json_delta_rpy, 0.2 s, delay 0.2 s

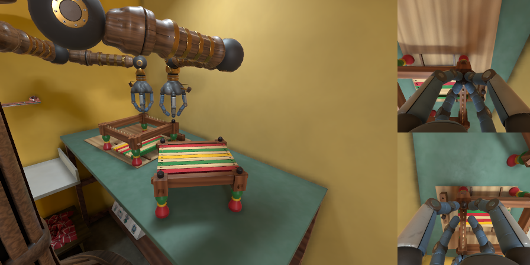R 691 -89 217, -1 0 -100, -58 82 1, 36, tips 0 -28 179, 28 0 178, 0 28 179, -28 0 178. L 743 172 190, 0 0 -100, 82 57 0, 15, tips 0 17 178, 17 0 178, 0 -18 178, -17 0 178. Base. Camera -201 -662 517, 85 39 -37, 43 -90 3

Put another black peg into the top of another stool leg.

{"left": {"position": {"x": -0.4, "y": 0.1, "z": -5.6}, "grip": 0.00}}
